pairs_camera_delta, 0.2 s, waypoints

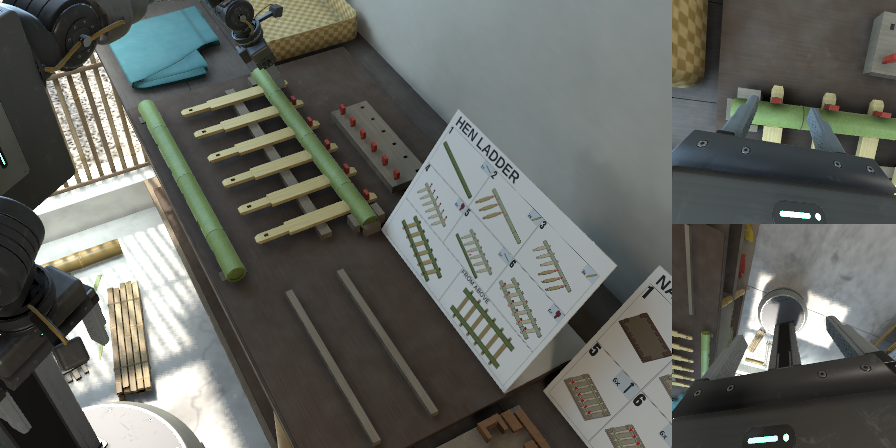R -298 164 755, -1 67 74, -48 65 -59, 110. L -151 -370 1705, 36 49 79, 39 69 -60, 68. Base. Camera 1092, 0 -67 -74

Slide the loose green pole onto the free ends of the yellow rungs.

R: position x=+0 y=+0 z=+0 | L: position x=-18 y=+25 z=-27 rotation rx=+0.5 ry=+4.2 rz=+8.3 grip=+3 | base forward=+0 left=+0 turn_left=+0.0
